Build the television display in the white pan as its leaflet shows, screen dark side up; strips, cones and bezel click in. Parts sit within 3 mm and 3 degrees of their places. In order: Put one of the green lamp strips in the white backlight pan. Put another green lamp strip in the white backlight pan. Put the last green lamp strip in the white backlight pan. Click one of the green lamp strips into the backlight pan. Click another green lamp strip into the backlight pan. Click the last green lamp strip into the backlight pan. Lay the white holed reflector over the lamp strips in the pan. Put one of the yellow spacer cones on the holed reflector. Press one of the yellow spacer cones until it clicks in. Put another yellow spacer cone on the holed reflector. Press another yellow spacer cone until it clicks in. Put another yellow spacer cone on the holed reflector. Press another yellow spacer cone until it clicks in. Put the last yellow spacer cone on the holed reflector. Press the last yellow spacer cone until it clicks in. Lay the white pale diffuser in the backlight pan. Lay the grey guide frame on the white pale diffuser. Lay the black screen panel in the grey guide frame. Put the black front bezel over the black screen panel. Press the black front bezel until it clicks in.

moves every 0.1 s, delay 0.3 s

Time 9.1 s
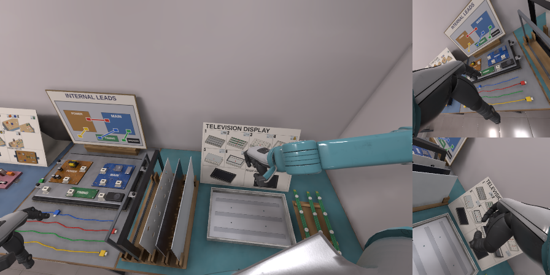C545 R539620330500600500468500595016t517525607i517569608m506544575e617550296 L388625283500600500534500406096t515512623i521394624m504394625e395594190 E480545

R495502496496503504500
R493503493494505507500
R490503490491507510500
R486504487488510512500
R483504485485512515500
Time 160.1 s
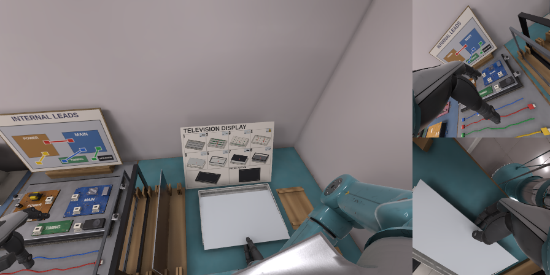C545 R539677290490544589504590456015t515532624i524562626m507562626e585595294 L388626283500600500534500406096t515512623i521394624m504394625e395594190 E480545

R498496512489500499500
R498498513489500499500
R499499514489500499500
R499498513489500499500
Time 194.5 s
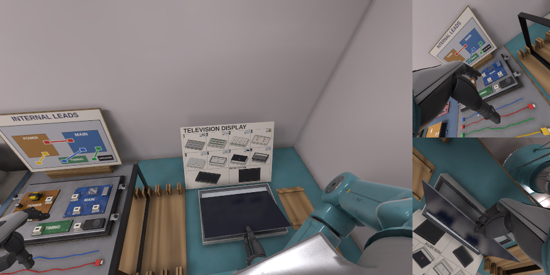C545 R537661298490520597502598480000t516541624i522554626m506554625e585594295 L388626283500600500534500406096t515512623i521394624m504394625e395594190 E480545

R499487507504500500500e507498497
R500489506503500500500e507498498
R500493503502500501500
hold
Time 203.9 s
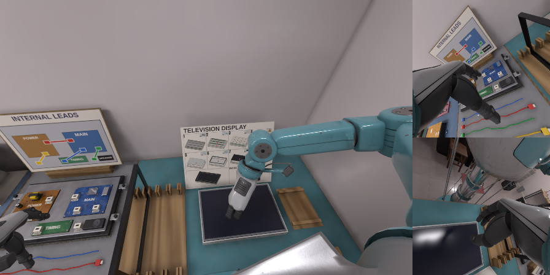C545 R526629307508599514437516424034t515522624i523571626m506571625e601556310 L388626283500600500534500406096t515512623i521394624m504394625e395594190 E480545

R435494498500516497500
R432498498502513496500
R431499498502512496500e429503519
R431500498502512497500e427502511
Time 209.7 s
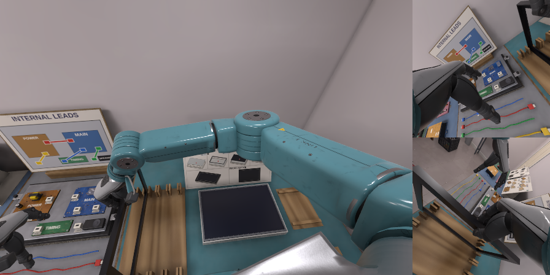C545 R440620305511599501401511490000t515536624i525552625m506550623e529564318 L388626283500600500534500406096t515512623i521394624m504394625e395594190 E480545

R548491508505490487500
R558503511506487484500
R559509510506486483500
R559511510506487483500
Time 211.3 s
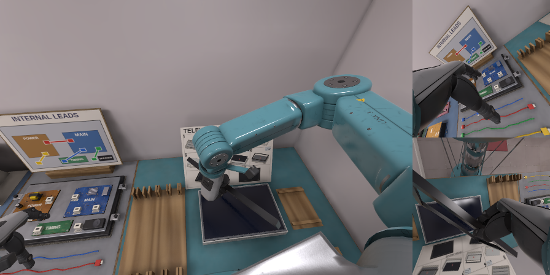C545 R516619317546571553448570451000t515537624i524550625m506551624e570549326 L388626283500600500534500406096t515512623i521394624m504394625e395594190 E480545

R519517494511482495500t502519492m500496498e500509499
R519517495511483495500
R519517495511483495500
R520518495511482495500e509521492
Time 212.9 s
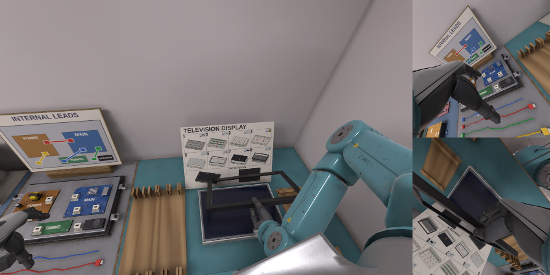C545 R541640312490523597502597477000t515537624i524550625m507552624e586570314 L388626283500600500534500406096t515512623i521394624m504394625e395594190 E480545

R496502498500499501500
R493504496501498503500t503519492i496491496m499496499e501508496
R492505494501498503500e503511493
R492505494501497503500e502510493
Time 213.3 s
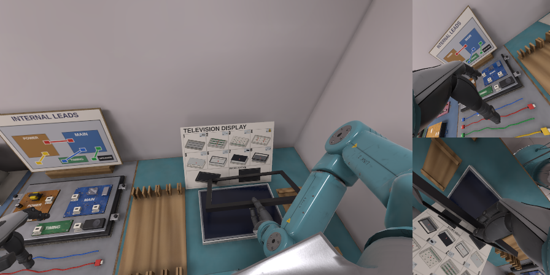C545 R541640312490522597502597478000t515537624i524550625m507552624e586571314 L388626283500600500534500406096t515512623i521394624m504394625e395594190 E480545

R491505494501497503500e500509494
R491505494501497503500e500510494
R492505495501497504500e501509494
R493505495501498503500e501508495
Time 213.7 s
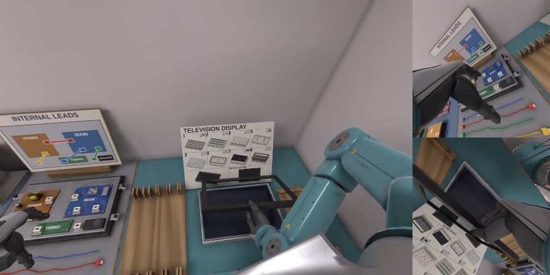C545 R538642310487521597499598478000t515537624i522551625m506551624e586575312 L388626283500600500534500406096t515512623i521394624m504394625e395594190 E480545

Re501505496
R498500499500499501500
hold
hold
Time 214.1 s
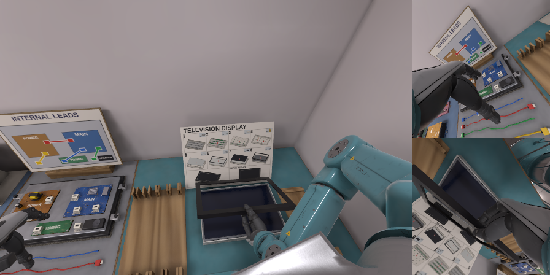C545 R534644308482519596495598480000t515537624i522551625m506551624e586579309 L388626283500600500534500406096t515512623i521394624m504394625e395594190 E480545

hold
hold
Rt502519493i499490496m500498499
hold
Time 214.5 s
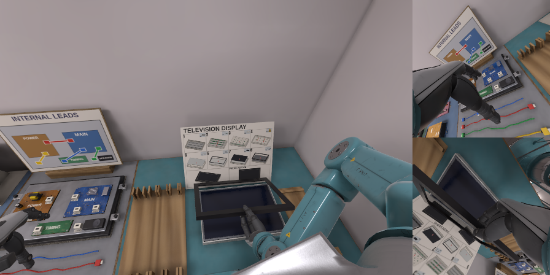C545 R533644308481519596494598479000t515537624i522551625m506551624e586579309 L388626283500600500534500406096t515512623i521394624m504394625e395594190 E480545

hold
R502504501
R503508502e505503495
R503510502e507505493
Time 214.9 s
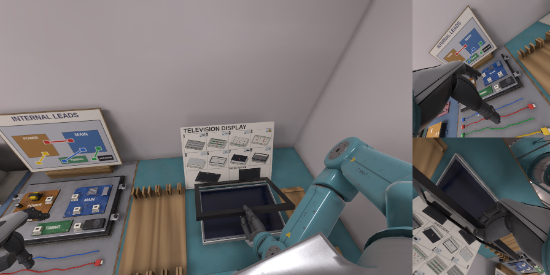C545 R533644308481519596494598479000t515537624i524550625m506552624e586579309 L388626283500600500534500406096t515512623i521394624m504394625e395594190 E480545

R503510501e506505493
R502510500e504505493
R501510500e503506493
R500510500e502507494
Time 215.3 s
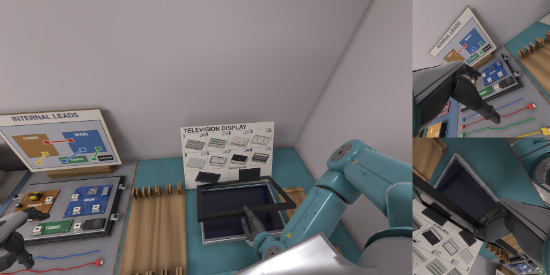C545 R534647308481519596494598479000t515537624i524550625m506552624e588580307 L388626283500600500534500406096t515512623i521394624m504394625e395594190 E480545

R500509500e502506494
R502507500e505504493
R505505499e507502493
R507504499e508501493
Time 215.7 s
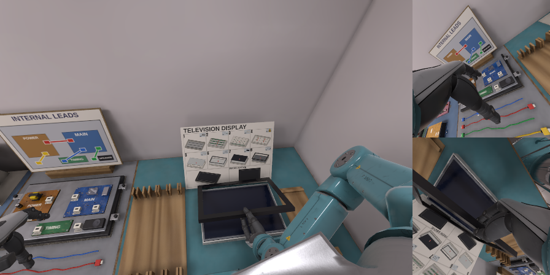C545 R535652308481519596494598480000t515537624i524550625m506552624e590582304 L388626283500600500534500406096t515512623i521394624m504394625e395594190 E480545

R506503500e508500494
R504502500e505500496
hold
hold
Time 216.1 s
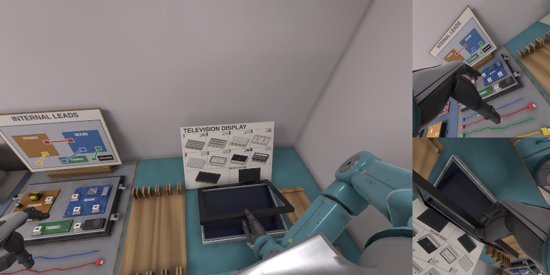C545 R537654308481519596494598480000t515537624i524550625m506552624e592583302 L388626283500600500534500406096t515512623i521394624m504394625e395594190 E480545

hold
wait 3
R500505495504501500500
R499510491507502500500
R499512488508502501500
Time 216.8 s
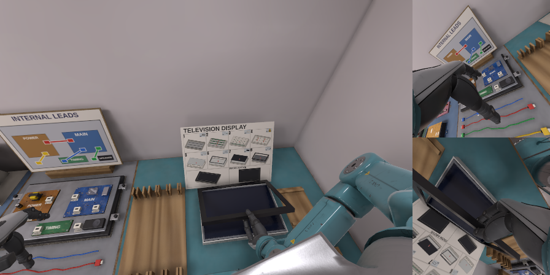C545 R537655308480519596494598479000t515537624i524550625m506552624e594583301 L388626283500600500534500406096t515512623i521394624m504394625e395594190 E480545

R499512488508501501500e493520484
R500513489503501500500t502520492i496489495m500498500e499514484
R501512491497501499500e502506490
R501512493492500499500e502500498
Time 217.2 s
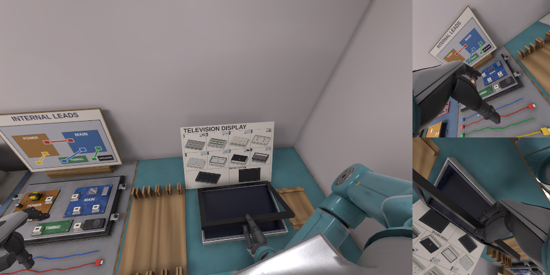C545 R537658305482511598493599488000t515537624i524550625m506552624e590589298 L388626283500600500534500406096t515512623i521394624m504394625e395594190 E480545

R500512493490500499500
R500511494492500499500
R500510495495500499500
hold
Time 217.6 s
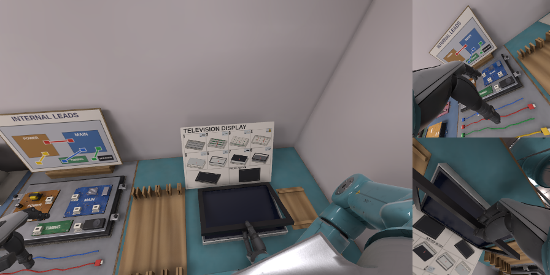C545 R537664301483514597493599484000t515537624i524551625m506551624e590593293 L388626283500600500534500406096t515512623i521394624m504394625e395594190 E480545

R500502498
hold
hold
R500499500497500499500t502515495i497489496m500499500 L510502504t500498501i500502501m500503500
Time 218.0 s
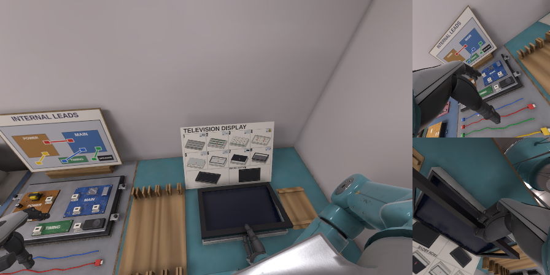C545 R537668300483520597494598479000t515537624i524553626m506552625e590593293 L388626283500600500534500406096t515512623i521394624m504394625e395594190 E480545

R500497500495501498500t501505499i499496499 L520505508t500496501i500505501m500505500
R500497501495501497500t500499500i500500499m500501500 L528507510t500496501m500505500
R500497502495501497500t500499500i500500499 L532508512t500494501i500506500m500505500
R500497502495501497500t500499499i499501499m500502499 L533508513t500494500i500505500m500505500
R500497503495501497500t500498500i499502500m500503500 L533509513t500495500i500505500m500505500
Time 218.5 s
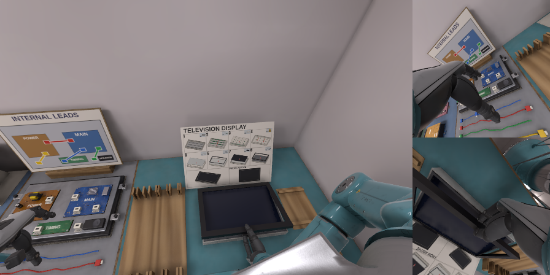C545 R537667300484523596494597476002t515537624i524555626m506552625e590592294 L392627285500600500534500406096t515510624i521397625m504396625e396596192 E480545

R500497503496501497500t500494500i500506500m500508500 L533509512t500496500i500505500m500505500
R500497502496501497500t501489500i501514499m500513500 L532509512t500495500i500505500m500505500
R500497502496501497500t501485500i500518498m500517500 L532509512t500495500i500505500m500505500
R500497503496501498500i500520498m500514501 L533508513t500495500i500505500m500505500
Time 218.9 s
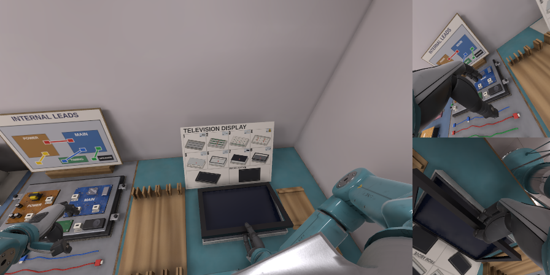C545 R537666301486530594498595469006t514535624i524557626m506554624e591590296 L406630290500600500534500406085t515503624i521404625m504402625e403603198 E480545

R500498503496501498500t500494500i498515498m500509501 L533508513t500495500i500505500m500505500
R500498502495501498500 L533509512501501500500t500495500i500505500m500505500
R500498502495500498500i499499501 L533510512501502500500t500495500i500505500m500505500
R500499502494500498500i501493502 L532509512501503500500t500496500i500505500m500505500
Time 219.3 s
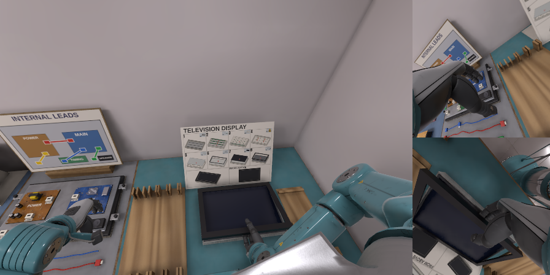C545 R537665302489537592502593463037t515521624i524575624m506570625e591589298 L420634296500600500534500406073t516498624i521410625m504408625e412608205 E480545

R500501503490500498500i501492502 L531509511502504500500t500496500i500505500m500505500
R500503503485500498500 L531509510503506500500t500496500i500505500m500505500
R500504502483500498500i500496500 L530509510503507499500t500496500i500505500m500505500
R499504502483500498500i500497500 L529510510504508499500t500496500i500505500m500505500
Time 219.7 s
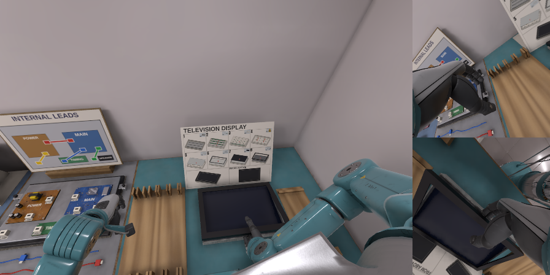C545 R538665302491544589504590456043t515519624i523580625m506574625e591586300 L435638301499600501532501405062t516492624i521416625m504414625e421612211 E480545

R500505500484500498500i500497500 L528510509505509500500t500496500i500505500m500505500
R500506497486500498500 L528510508505510500500t500496500i500505500m500505500
R501506496489500499500 L528510508506512500500t500496500i500505500m500505500
R500505495491500499500 L528510508506513500500t500496500i500505500m500505500
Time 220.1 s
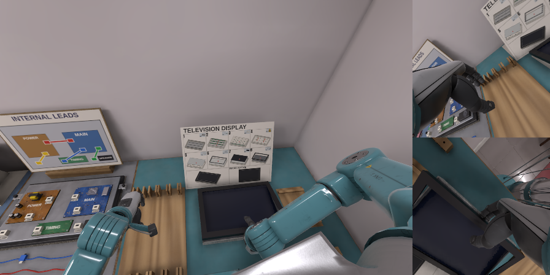C545 R538667303492564576507577436040t515519624i524575625m506574625e592581304 L448642306500600505522505403052t516488624i521422625m504420625e427613213 E480545

R500503496491500499500 L528511508506513499500t500496500i500505500m500505500
R500502498489500499500i500501500 L528511509507513499500t500496500i500505500m500505500
R501503502484500498500 L527510508507513500500t500495500i500505500m500505500
R500503504480500497500 L527510508506513500500t500495500i500505500m500505500
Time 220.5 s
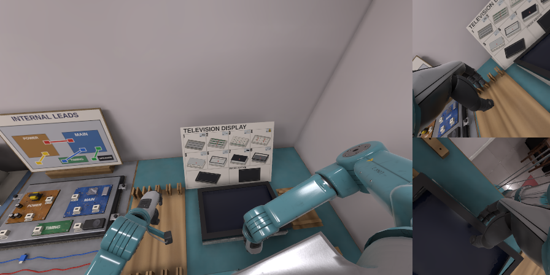C545 R538670301494576564508564424039t515519624i524573626m506574625e592578306 L460647310501599513505513401041t516483624i521428625m504426625e429614214 E480545

R499503505478500497500 L527511508506513499500t500495500i500505500m500505500
R499503504478500498500 L527511508506513499500t499495500i500505500m500505500e497498512
R499503503479501498500 L524510507505511500500t499495500i500505500m500505500
R500503500482501498500 L519507506504509500500t500495500i500505500m500505500
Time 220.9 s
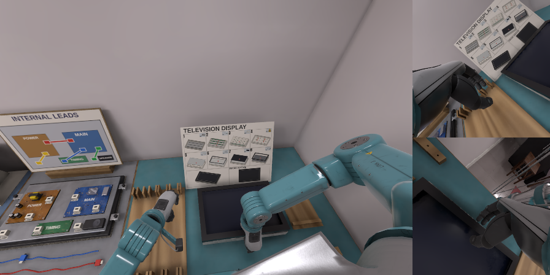C545 R538672300496589545510545411040t515519624i524574626m506574625e589575309 L472651314505597522486523404030t516478624i521434625m504433625e430614217 E480545

R500502497487500499500 L511504503503506499500t500495500i500505500m500505500
R500501495492500500500 Lt500495500i500505500m500505500
R501501492496500500500e497500501 Lt500495500i500505500m500505500
R501500491498500499500e499499501 Lt500495500i500506500m500505500
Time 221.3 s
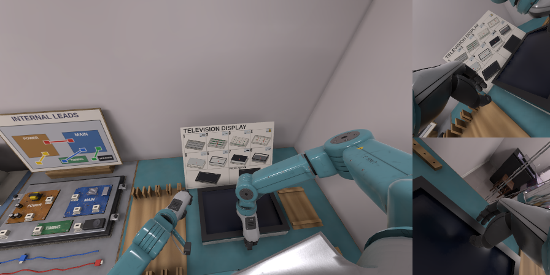C545 R538674301499599516510517402040t515519624i524574626m506574625e584575312 L483656317509596528470530409018t515473625i521440625m504439625e430613222 E480545

R501500491e500501500 L500500500t500495500i500505500m500505500
R501500491499500500500 Lt500495500m500505500
R501499498499500500500 Lt500494500
R501498505499501500500 Lt500494500
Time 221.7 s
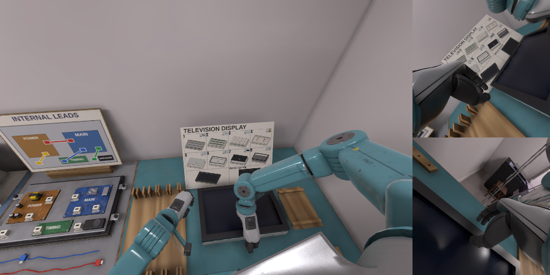C545 R538674298499600509510509401040t515519624i524574626m506574625e583576312 L484656317510595529468531410008t515468625i521445626m504444625e429613222 E480545

R503492509499504500500 Lt500494500
R507486509498507500500 Lt501490496i500507497m500504498
R509485507497509500500 Lt502480491i499514493m500507496
R508486505498508500500 Lt501487495i499510496m500504498
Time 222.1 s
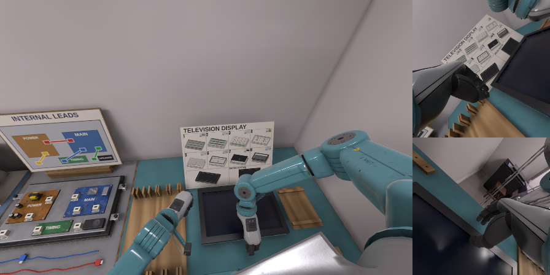C545 R538674296499600507509507401040t515519624i524574626m506574625e584576312 L484656317510595529469531410000t515461625i521449626m504449626e429613222 E480545

R504491503499505500500 Lt501492497i498506498m500502499
Lt500499500i499501500m500499501
Lt500499499
hold
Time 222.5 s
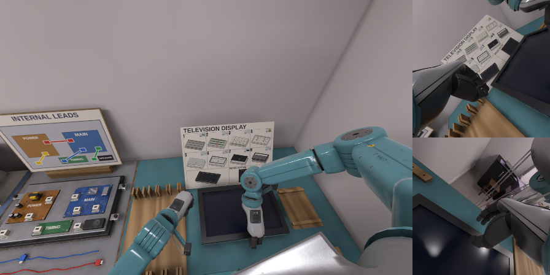C545 R542667299500600504498504400040t515519624i524574626m506574625e590572311 L484656317510595529469531410000t515457623i523450625m504452624e429613222 E480545

hold
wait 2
R508500507499505500500t500504501i500494500m500495500 L507505501
R517500514498509501500 L515510501
R523500519497512501500t500504500i500494500m500495500 L519512501
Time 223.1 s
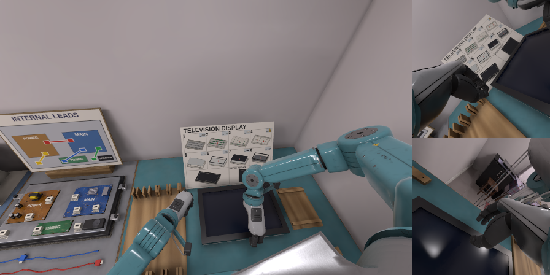C545 R542667300500600504496504400040t515519624i524574626m506574625e590571311 L484656317510595529469531410000t514459624i522449626m504451625e429613222 E480545

R526499522497514501500t500506500i500494500m500495500 L519512502
R526499522497516501500t500506500i500494500m500495500 L517513502
R526500522497516501500t500505500i500494500m500495500 L516514501t501497499
R527500523497515501500t500505500i500494500m500495500e509497494 L511514500
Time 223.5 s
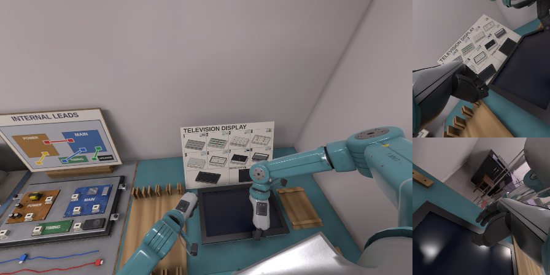C545 R548667304500600501485501401031t515523625i524568626m506570625e595570309 L489659318510595529469531410000t514459624i522449626m504451625e434614223 E480545

R527499522497515501500t500505500i500494500m500495500e506497496 L507513500
R526499522497515501500t500505500i500494500m500495500e504499497 L503512501
R526500522497515501500t500505500i500494500m500494500e502502497 L500512500
R524501520498514501500t500506500i500493500m500494500e500505498 L500507500i499503499
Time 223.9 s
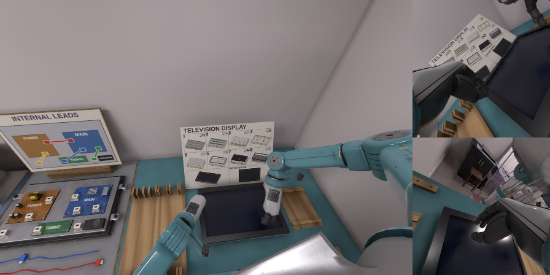C545 R560666314498600496462496408019t515529625i524561626m506564626e600569306 L495665318510595529469531410000t515459624i522449626m504451625e442614224 E480545

R520503516498512501500t500506500m500494500e496507499 L500502500
R512508510499507501500t500506499m500494499e492510501 L500500500
R505512504t500506500m500495500
R501509501t500503499i499498499m500499499
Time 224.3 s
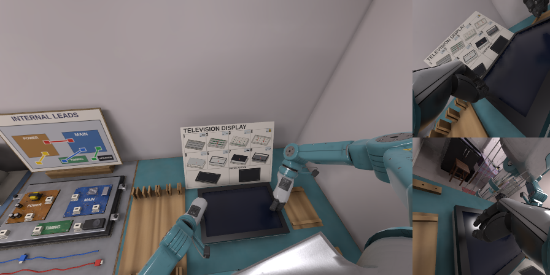C545 R571666323494600493442491419006t515535625i524554626m506557626e601569305 L496670318510595529469531410000t515459624i522449626m504451625e444614224 E480545

R500503500500500499500t500508497i498495498m500497498
Rt501515494i498493496m500493496
R500500500t502516494i498492497m499493497 Li500502499
Rt501506498i499497499m500497499
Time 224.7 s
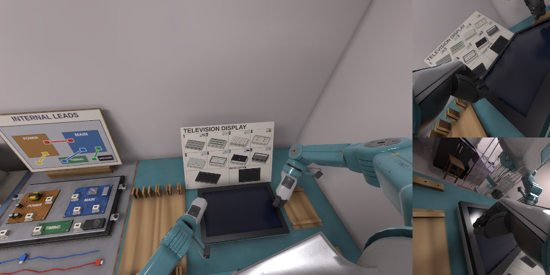C545 R574670326493599492438489423000t515541625i524551626m506551625e598573305 L496670318510595529469531410000t515459624i521449626m504451625e444614224 E480545

Rt500501500i499499500m499500500
Ri499498499
Ri500498499
hold
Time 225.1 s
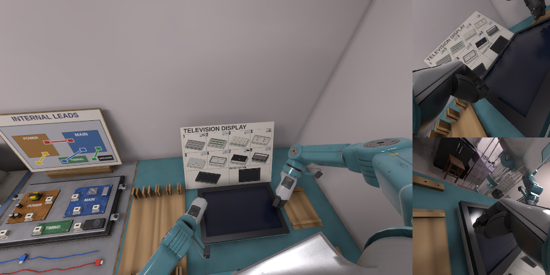C545 R574670326494599492437490423000t515544623i524550625m506550624e598573305 L496670318510595529469531410000t515459624i521449626m504451625e444614224 E480545

hold
R500506500 L500506500
R500512500 L500511500
R500512500 L500512500
R500509501 L500509500
R500509500t501505498i499497499m500497499 L500509500t501491497i499507497m500503498
